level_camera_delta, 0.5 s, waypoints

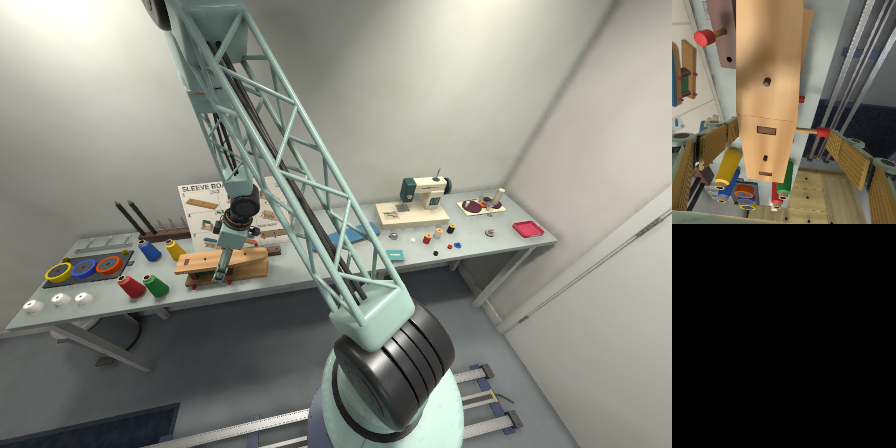R -445 736 531, -49 87 -7, 15 0 -99, 140. Base. Camera 850, 0 70 71, 100 0 0

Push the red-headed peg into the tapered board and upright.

R500497510499500500449 B500500500
